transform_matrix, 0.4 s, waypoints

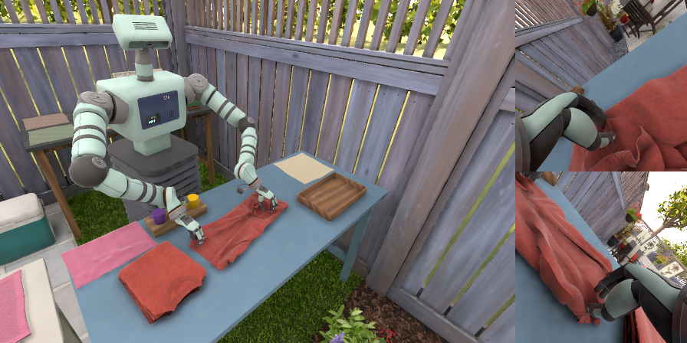R 461 -171 22, 21 0 -98, 98 3 21, 20, tips 13 23 105, 18 55 105, 3 55 105. L 571 147 30, 14 1 -99, -93 -34 -13, 20, tips 13 -23 104, 18 -56 105, 3 -55 105. Base. Camera 1033 -602 775, -49 69 -53, 80 60 4
right matrix: -0.026 0.978 0.208 0.461 1.000 0.026 0.004 -0.171 -0.001 0.208 -0.978 0.022; gripper: 0.020; thumb: 0.013 0.023 0.105; index: 0.018 0.055 0.105; middle: 0.003 0.055 0.105
left matrix: 0.336 -0.931 0.140 0.571 -0.941 -0.338 0.008 0.147 0.040 -0.135 -0.990 0.030; gripper: 0.020; thumb: 0.013 -0.023 0.104; index: 0.018 -0.056 0.105; middle: 0.003 -0.055 0.105
base: 0.000 0.000 0.000

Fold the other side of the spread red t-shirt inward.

right matrix: -0.033 0.934 0.356 0.487 0.999 0.030 0.013 -0.171 0.001 0.357 -0.934 0.022; gripper: 0.019; thumb: 0.013 0.024 0.105
left matrix: 0.339 -0.860 0.381 0.606 -0.941 -0.311 0.134 0.167 0.003 -0.404 -0.915 0.032; thumb: 0.013 -0.022 0.104; index: 0.018 -0.055 0.105
